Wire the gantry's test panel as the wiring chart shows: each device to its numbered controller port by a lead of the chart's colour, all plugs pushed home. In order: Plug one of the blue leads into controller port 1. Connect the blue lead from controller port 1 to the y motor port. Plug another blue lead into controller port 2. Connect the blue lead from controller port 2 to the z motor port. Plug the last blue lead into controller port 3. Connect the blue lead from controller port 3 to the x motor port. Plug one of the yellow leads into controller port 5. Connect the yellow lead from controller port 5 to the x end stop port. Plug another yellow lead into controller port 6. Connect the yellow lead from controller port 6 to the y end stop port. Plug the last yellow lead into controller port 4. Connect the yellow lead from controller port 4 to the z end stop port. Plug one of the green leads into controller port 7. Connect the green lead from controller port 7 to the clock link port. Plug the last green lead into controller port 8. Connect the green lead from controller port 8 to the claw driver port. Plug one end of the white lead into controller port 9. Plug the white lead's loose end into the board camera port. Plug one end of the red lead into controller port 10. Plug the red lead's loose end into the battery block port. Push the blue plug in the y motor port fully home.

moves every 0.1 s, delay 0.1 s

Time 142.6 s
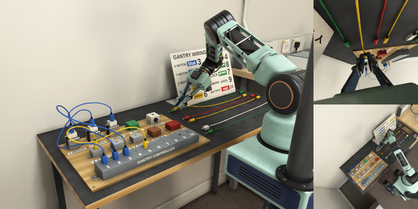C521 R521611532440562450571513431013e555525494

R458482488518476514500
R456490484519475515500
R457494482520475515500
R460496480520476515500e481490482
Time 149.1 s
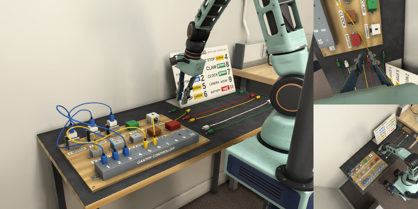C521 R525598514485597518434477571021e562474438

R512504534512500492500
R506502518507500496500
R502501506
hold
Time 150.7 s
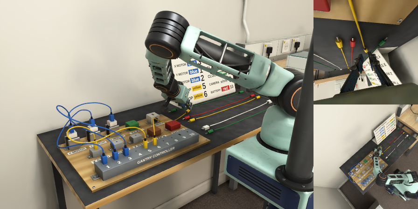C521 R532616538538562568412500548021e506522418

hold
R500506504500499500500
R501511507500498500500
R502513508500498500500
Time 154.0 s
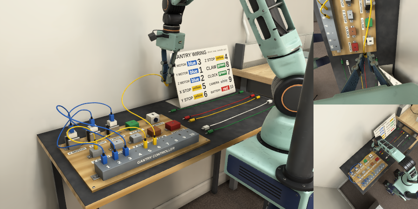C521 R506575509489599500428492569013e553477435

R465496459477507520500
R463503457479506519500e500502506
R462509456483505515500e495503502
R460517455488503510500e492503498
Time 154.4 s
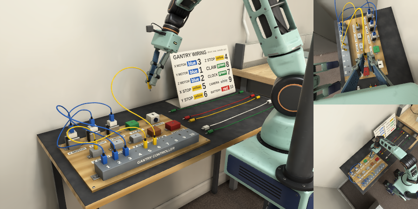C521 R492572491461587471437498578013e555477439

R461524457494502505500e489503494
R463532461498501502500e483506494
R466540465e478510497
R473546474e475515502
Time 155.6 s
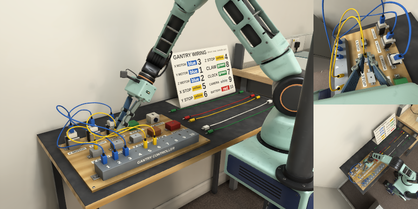C521 R466606463452579462440501580013e537488440

R500502500499500501500
R500506500
R500508500499500501500
R499506500
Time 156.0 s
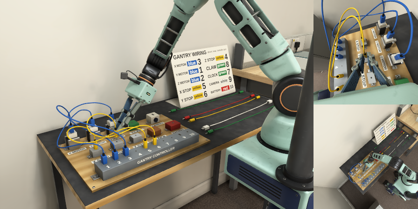C521 R466608462451579462440502580013e536488441

R500506500
R500506500
R500505500
hold
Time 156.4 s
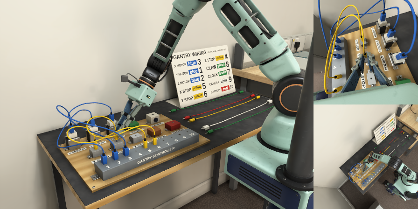C521 R466610462451578461440502580013e535490442

hold
R500506500
R500510500
R500511500
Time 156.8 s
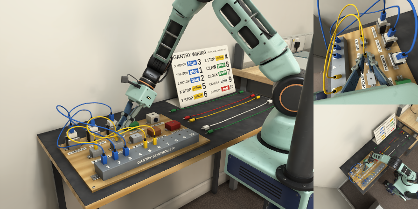C521 R466611462451578461440502580013e535490443

R500512500
R500512500
hold
hold
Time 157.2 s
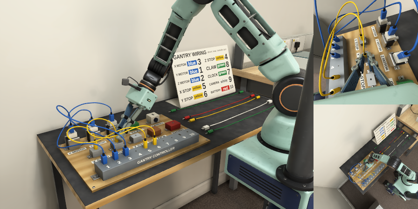C521 R466613462450577461439501580013e534491444

hold
R500503500
R500500500501500498510
R500500500500500499508
hold
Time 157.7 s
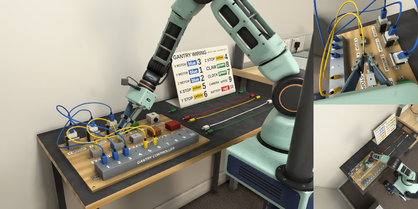C521 R466613462451578461440502580015e534491444

hold
R501498501
R507489505
R513480510499502500500
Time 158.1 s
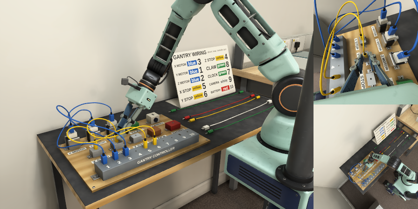C521 R466612463451578461439502580021e534491444

R519470515495506498500
R524464518491510494500e518486496
R526459521486516490500e517488496
R527456522481521487500e517490499
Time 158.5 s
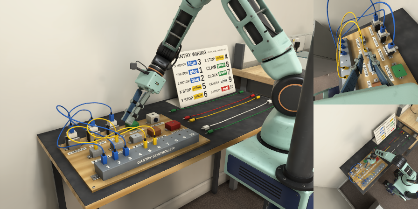C521 R475598470451577460450513586021e542485443

R528457523479523486500e515492502
R529457524478525485500e513494504
R528460523478526484500e510496505
R528465523478525484500e507500508
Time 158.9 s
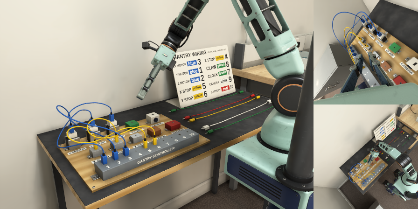C521 R487579480452575455489546588021e549481443

R528473523478525485500e503503512
R529482524477526485500
R528493523478525485500
R529502523478526485500
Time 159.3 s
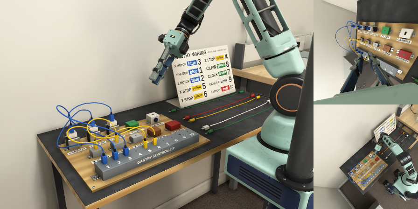C521 R499568491451571450534569564021e551481447

R528511522478525485500
R529517522478525485500
R529525523478525485500e492523529
R529530522479525485500e492526530
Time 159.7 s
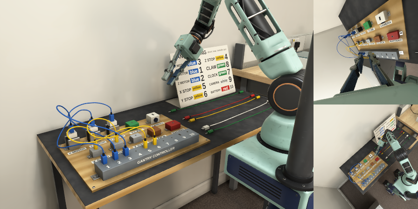C521 R512574501448566447568570521021e550487458

R529534522479526485500e495528532
R529535522479526485500e504525533
R528535521480525485500e511523532
R529536521480525484500
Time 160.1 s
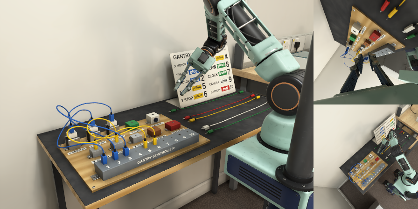C521 R524589511442563447581550470021e548499472

R529536521479525484500e513527530
R528536521480525485500e518525529
R525534518483522487500
R520533514486518489500
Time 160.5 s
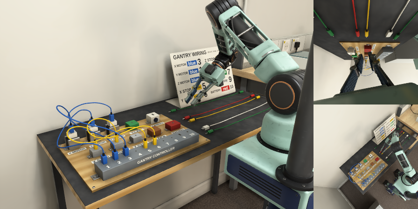C521 R537605521438561451571516431021e554511486

R513529510490512493500
R508522506495507496500
R503512502
hold
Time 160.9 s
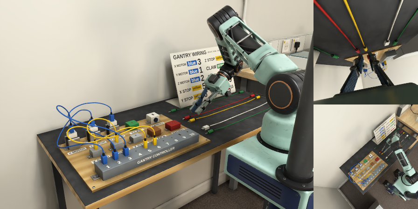C521 R542616525436561452559499419021e557521493

hold
R500500500
R500501500
R498505498500498500500
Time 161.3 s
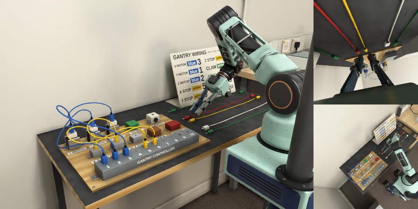C521 R542616525436561453559500419021e557521493

R496510495500497500500
R495513495500497499500
R496512496500497500500
R497509497
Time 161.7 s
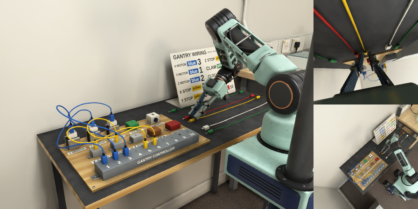C521 R540621523439561450563499422021e556523494

R499508498500500500500
hold
hold
R500501500500500500479
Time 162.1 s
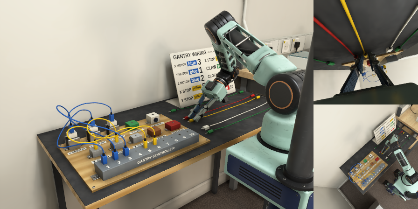C521 R540623522439561450563499422021e556525494

hold
hold
hold
hold
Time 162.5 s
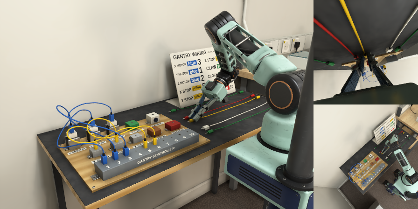C521 R540623522439561450563499423013e556525494

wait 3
Re503497500
Re516489501
Re528484503
Re532484503
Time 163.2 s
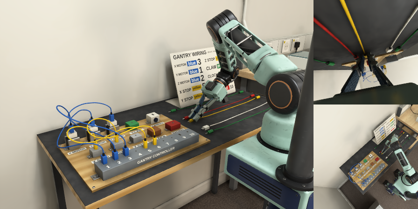C521 R540623522439561450563499423013e559523495

Re533486502
Re533489502
R501501500e533492502
Re533494501
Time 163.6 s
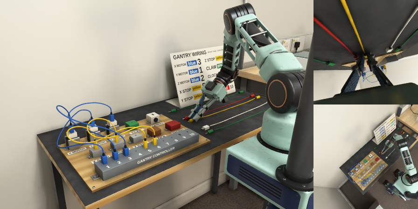C521 R540623522439561450563499423013e573517496

Re533497501
Re533499501
Re533501500
R501502500e533503500
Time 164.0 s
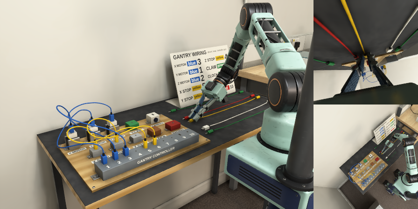C521 R539623522439561450563500423013e587516497

Re533506500
Re532507499
Re532510499
Re532512499
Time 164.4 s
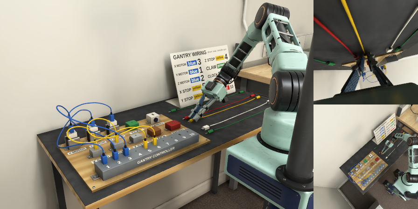C521 R539623522439561450563500423013e601518497

Re531514498
R501502499500501499500e532517498
Re530519498
R501503499e528521498
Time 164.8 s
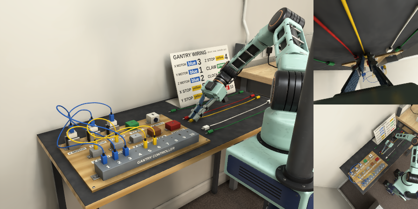C521 R539623522439562450563500423013e615524497

Re533529498
R499494498500499500500e522516496
R495479496502498500500e508492493
R486466490507495498500e496468489
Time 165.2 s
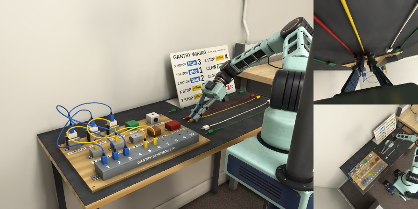C521 R539622522439562450563500423013e625531496

R476459483513491496500
R467462474519487494500
R462473464523485492500
R461482455526484492500e465440466
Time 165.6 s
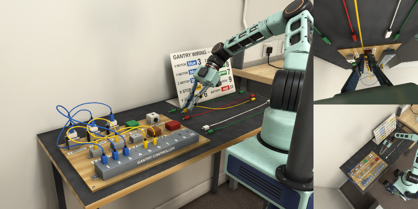C521 R530605515449574457573511432013e620511489

R463487447528482491500e460441457
R467489443529482491500e453442447
R468488442528482492500e449446435
R470481442527482492500e450453423
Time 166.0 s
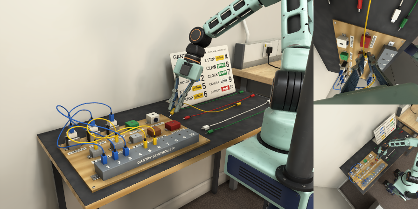C521 R514599492468593482589523461013e601485469

R472472444526484492500e459464413
R474468446524485492500
R478473453520487493500
R487485473511492496500
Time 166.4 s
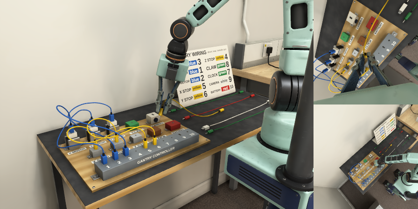C521 R502588467479597516597522495013e583468432

R496495493503497499500
hold
hold
hold
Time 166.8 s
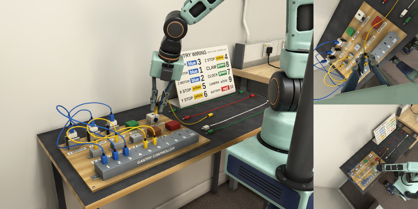C521 R499584460481595524598518504013e581467421

hold
hold
hold
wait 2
R500501500
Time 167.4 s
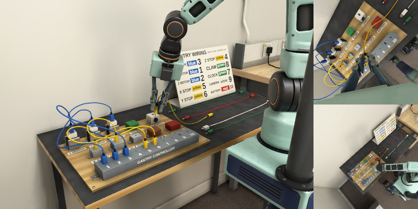C521 R499584460481595524598519504013e582467421

Re502500508
Re504501511
Re505501513
R498499496502499500500e503501509
